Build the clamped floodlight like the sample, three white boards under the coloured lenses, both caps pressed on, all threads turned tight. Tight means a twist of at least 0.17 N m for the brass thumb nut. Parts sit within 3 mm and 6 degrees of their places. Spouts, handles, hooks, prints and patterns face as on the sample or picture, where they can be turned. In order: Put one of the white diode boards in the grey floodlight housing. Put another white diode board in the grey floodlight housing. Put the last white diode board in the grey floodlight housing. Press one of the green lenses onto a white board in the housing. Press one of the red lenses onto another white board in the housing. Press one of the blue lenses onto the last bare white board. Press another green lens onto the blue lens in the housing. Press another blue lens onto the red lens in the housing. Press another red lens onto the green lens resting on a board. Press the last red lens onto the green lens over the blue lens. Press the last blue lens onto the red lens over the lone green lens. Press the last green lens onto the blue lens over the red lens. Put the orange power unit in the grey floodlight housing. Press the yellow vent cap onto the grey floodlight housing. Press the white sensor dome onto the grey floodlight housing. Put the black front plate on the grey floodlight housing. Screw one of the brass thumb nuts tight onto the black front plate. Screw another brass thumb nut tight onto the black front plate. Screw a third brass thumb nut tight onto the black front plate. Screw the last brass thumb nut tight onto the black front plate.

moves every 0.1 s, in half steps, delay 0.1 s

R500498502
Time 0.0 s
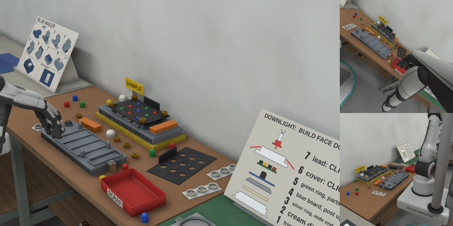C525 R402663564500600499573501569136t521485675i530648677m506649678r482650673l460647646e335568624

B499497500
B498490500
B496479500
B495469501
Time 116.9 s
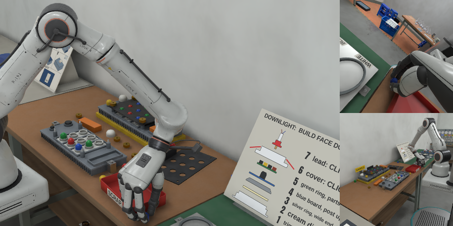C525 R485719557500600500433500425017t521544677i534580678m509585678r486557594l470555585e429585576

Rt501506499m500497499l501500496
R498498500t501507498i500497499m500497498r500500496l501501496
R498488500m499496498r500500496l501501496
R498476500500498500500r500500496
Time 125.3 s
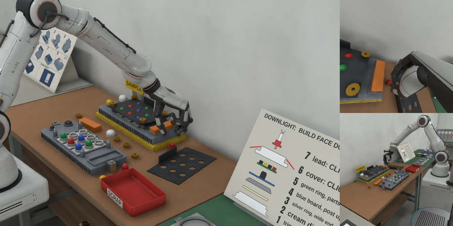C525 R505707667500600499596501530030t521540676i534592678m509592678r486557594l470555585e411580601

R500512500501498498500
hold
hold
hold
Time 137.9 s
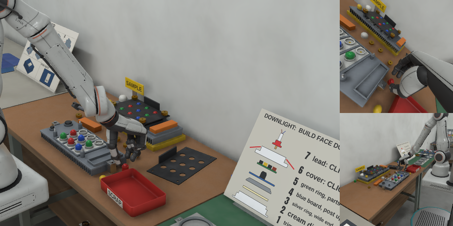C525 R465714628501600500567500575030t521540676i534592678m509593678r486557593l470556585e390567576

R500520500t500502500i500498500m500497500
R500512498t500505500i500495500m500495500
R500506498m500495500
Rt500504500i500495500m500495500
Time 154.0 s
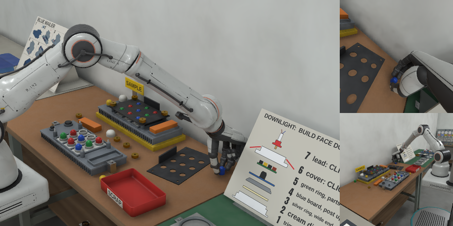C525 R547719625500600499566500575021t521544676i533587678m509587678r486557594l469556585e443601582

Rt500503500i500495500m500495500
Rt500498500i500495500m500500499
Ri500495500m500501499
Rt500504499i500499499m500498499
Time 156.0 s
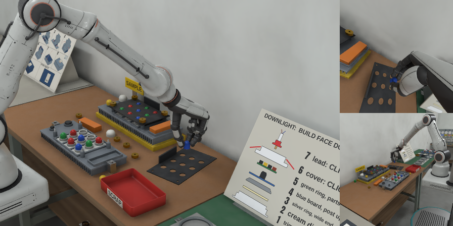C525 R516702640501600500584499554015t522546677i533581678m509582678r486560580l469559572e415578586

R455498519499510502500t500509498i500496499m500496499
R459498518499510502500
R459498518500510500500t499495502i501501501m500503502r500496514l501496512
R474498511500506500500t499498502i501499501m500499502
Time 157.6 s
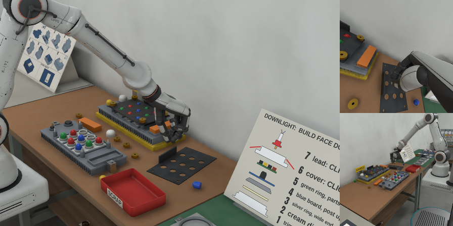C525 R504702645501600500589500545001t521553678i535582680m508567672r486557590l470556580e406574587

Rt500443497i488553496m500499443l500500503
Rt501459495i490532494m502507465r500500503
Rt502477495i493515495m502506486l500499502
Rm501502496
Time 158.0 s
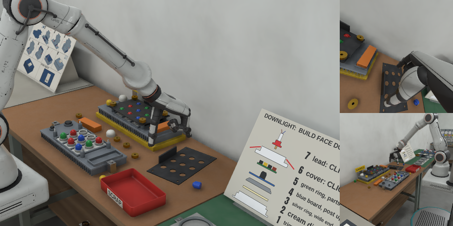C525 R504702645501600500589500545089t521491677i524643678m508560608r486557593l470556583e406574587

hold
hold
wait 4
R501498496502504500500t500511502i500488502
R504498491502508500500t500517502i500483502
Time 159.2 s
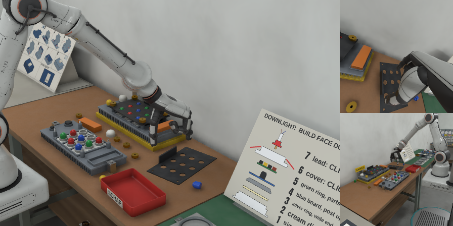C525 R505702643500600502594500534071t522502677i521629678m508562606r486557594l470555584e406573586

R511496470506534501500t500512500i500488500
R511496470506536501500t500510500i500488492
R510498473506538501500t500508497i501488485
R510498473508538498500t500509491i502488480
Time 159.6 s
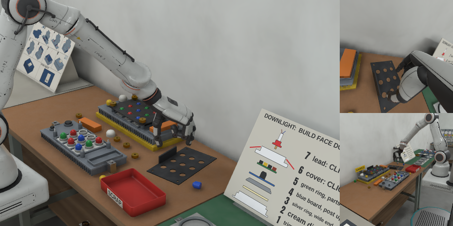C525 R508701637500600508600500510049t522516677i521612677m508562606r486557594l470555584e405573586

R508498473508538498500t500510484i502490486
R508500473506538499500t500507485i501491493
R506500476506536499500t500503491i500497498
R506500476508536498500t501506492i500497500
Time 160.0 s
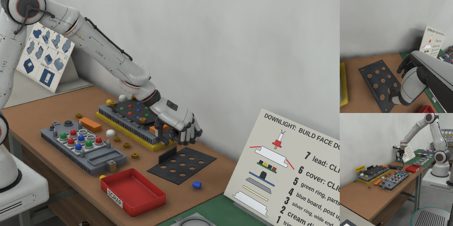C525 R510701631503599514598499481029t522529662i524598657m508562606r486557594l470555584e405573586

R506500476507536496500t501506497i500499500
R505502478505538497500t500502501i501497499m500500499r500500499l500501499
R505502478505538497500t500500499i500498500m500501500r499500500l500501500
R505502478505536497500t501502498l500500501
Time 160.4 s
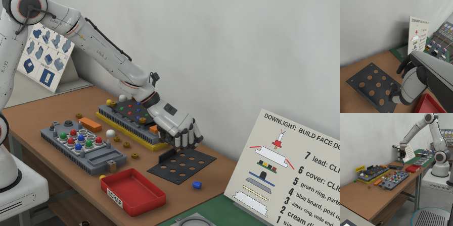C525 R512702626510598518589499454023t523534657i524596656m508561605r486557594l470555584e406574587

R505504478505536495500m500500501r500500501
R505502478505538495500t501503499
R505502478505538495500t500502499i500499499
R505504480505536495500t500504499i500496499m500500498r500501498l501501498
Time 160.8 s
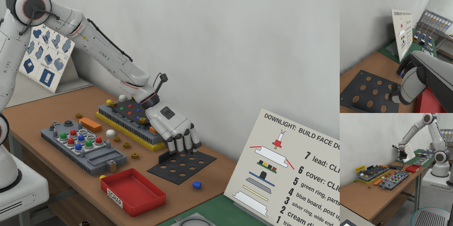C525 R514702622519596519572499431021t524536655i524595657m509562606r486557594l470555585e408575589

R505506480504536493500t500500499i500499500m500501500r500500499l501500500
R505504480504536493500t500502500i500498500m500500499l500500499
R503506479502536493500i500502500m500500501r500500501l500500501
R505504480502536493500i500501500m500500501
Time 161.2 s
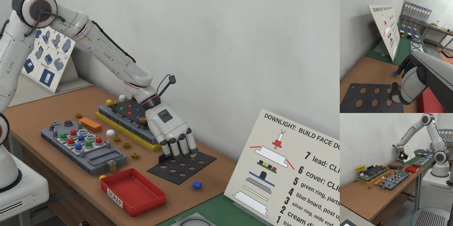C525 R516703617529594516550500413018t524538654i524593656m509562605r486557593l470555584e411577592

R505506480502536493500
R506508482502536493500
R504510483501538494500
R506510482500538492500
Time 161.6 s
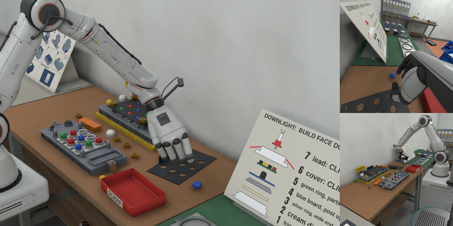C525 R518705613538592509524500403017t524539654i524594656m509562605r486557594l470556585e416581596

R506512482500536492500
R506514482500536492500
R506516482500536492500
R506518484498536492500
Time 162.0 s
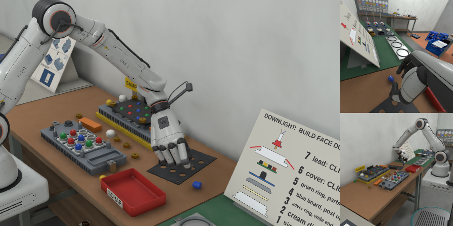C525 R520707608544590498495500400017t524539654i524594656m509562605r486557594l470556585e422587600

R504522485498536492500
R503526489498536492500
R502526493498532492500
R501524496499528494500
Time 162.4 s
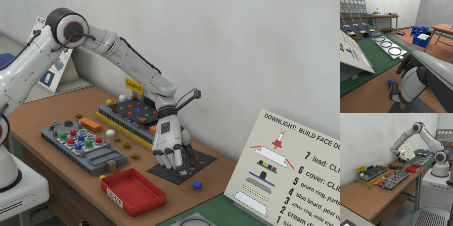C525 R522712605547587484468500405017t524539654i524594656m509562605r486557594l470556585e430596605

R500520498499520496500
R500514498500510498500
R500508500
R500502498
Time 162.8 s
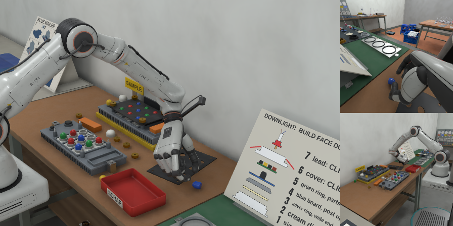C525 R522717604547585475453500412017t524539654i524594656m509562605r486557594l470556585e435603608

hold
hold
R503508497
R507518494
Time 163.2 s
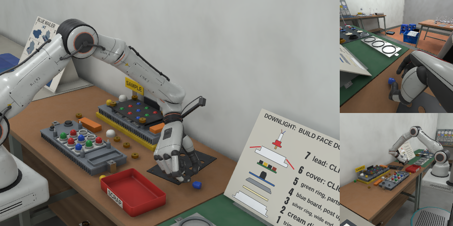C525 R522717604547585476453500412017t524539654i524594656m509562605r486557594l470556585e435603608

R512526491
R514526490
R510522491
R507518494
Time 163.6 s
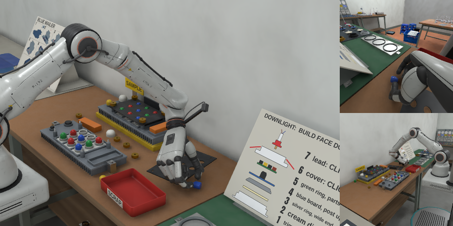C525 R525722602546585475453500412017t524539654i524594656m509562605r486557594l470556585e438607608

R505510497
R503506497
hold
hold
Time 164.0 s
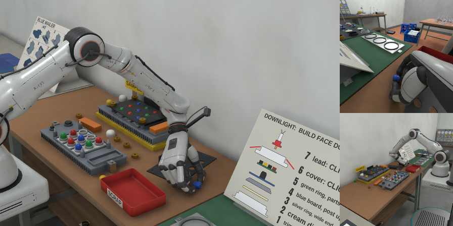C525 R527725602547585475453500412017t524539654i524594656m509562605r486557594l470556585e439610608

Rt500502500i500497500
Rt500505500i500495500
hold
Ri501495500
Ri501495500
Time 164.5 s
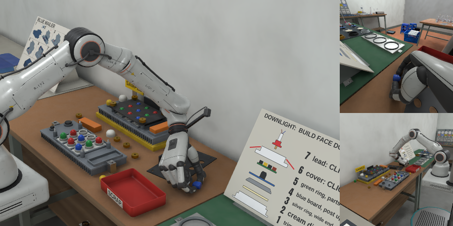C525 R527726602547585476453500412012t524543654i524591657m509562605r486557594l470556585e439610608

Rt501501500i501495500
Rt500502500i500495500
Rt501500500i500499499
Rt500502499i500497498m500500498r500500498l500500498
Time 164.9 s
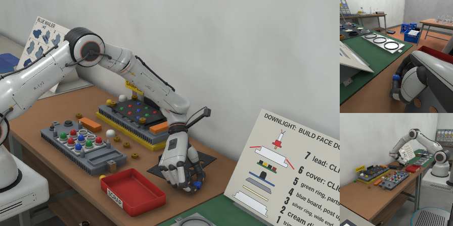C525 R527726602547585476453500412008t524544655i525586657m509562605r486557594l470556585e439609608

Rt501505497i501494496m500500495r500500496l501500496
Rt500506497r500500496
Rt500507497i501493497m500500495r500500496l501501496
Rt500507498i501493498m500500496r500500496l501501496
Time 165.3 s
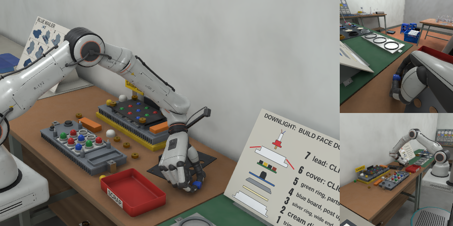C525 R527726602547585476453500412007t525545654i525585656m509562601r486557590l470556581e439610608

Rm500500496r500500496
Rm500500496r500501496l500501497
R498496499m500500496r500501496l500501497
R498490499498498500500m500500496r499501496l500501497
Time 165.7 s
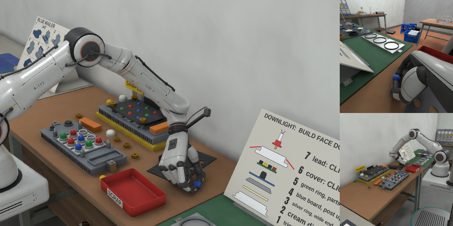C525 R527726602547585476453500412006t524545654i525585656m509562596r486557586l470557577e439610608

R500484498499496502500m500500496r499501496l500501497
R500486498504490507500
R499490496507482513500m500501497r500502498l500501498
R499492494506474517500
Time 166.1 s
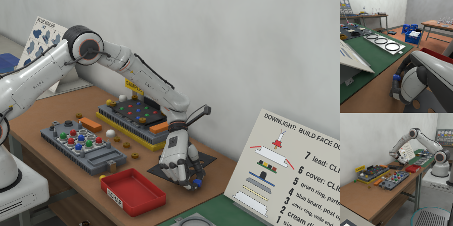C525 R526724602545586478457499410006t524545654i525585656m509562591r486558581l469559574e438607607

R497492495507472519500m500502498r500502499
R497492495507470521500
R499492496505470521500
R499492496503470522500
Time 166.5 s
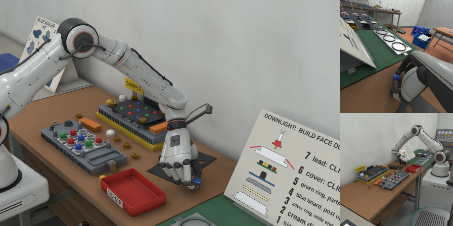C525 R526723601535593491477499403007t524545654i525585656m509564589r486560580l469559572e436601603

R497492495503470522500
R499492494501470520500
R499494496501470520500
R497496495499470521500
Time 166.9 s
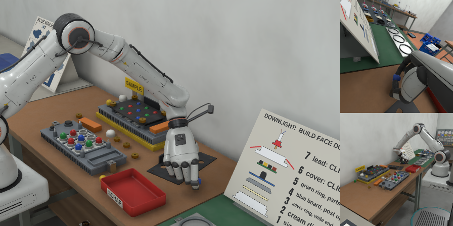C525 R525722601520598499500499400007t524545654i525585656m509564589r486560580l469559572e434597599

R497494495497470521500
R497494497497470521500
R497494497495470520500
R497496495493468520500
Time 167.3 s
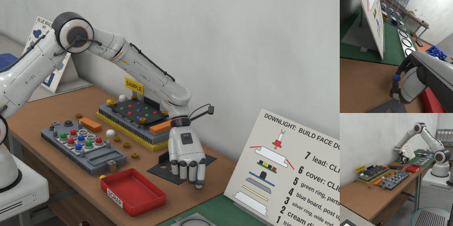C525 R524721600504600500524499403007t524545654i525585656m509564589r486560580l469559572e434596597

R497496497493470520500
R497496497492470518500
R497496497490470517500
R497496497490470517500
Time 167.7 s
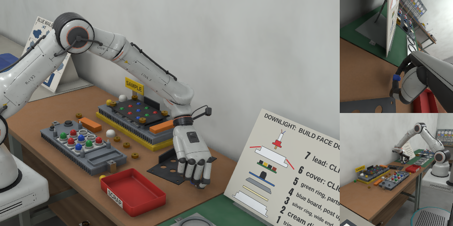C525 R522721599488599493546499411007t524545654i525585656m509564589r486560580l469559572e434596597

R497496497488470517500
R495496497487470515500
R495498497485470516500
R495498497485470514500
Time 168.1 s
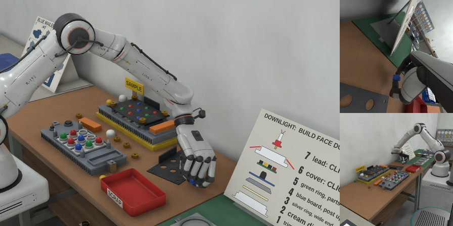C525 R521720598478596480566499425007t524545654i525585656m509564589r486560580l469559572e435597597

R496498499485470514500
R496498499482470513500
R496498499482470511500
R495500497482470511500
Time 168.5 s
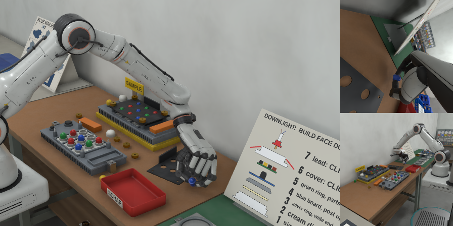C525 R521719596474589463581499442007t524545654i525585656m509564589r486560580l469559572e434598600

R495500497482468511500
R493500498480468509500
R494500499479470507500
R494500499479470505500
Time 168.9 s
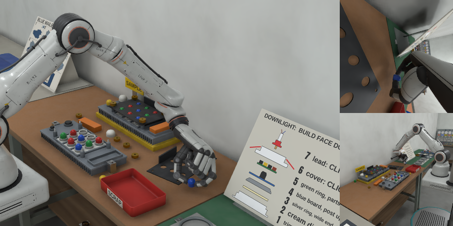C525 R520719595479580444593499463007t524545654i525585656m509564589r486560580l469559572e433598602

R496500499481470505500
R495502497481470505500
R495502497478470503500
R494502499478470501500
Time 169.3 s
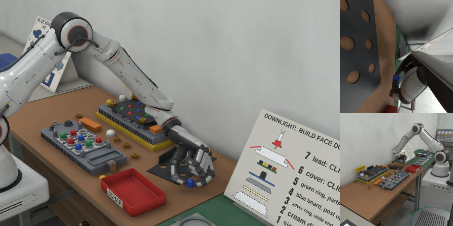C525 R520719594490569429599500486007t524545654i525585656m509564589r486560580l469559572e432597604

R494502499479470499500
R496504499481472498500
R498504499485478497500
R498508499491488498500
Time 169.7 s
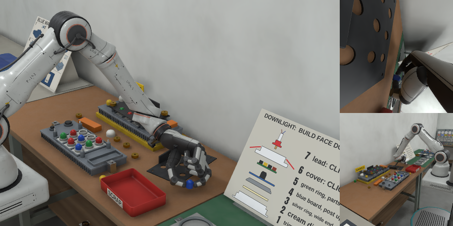C525 R520719594507557418600499509007t524545654i525585656m509564589r486560580l469559572e430597606

R497512497496494499500
R498508499498498500500
hold
R500498498
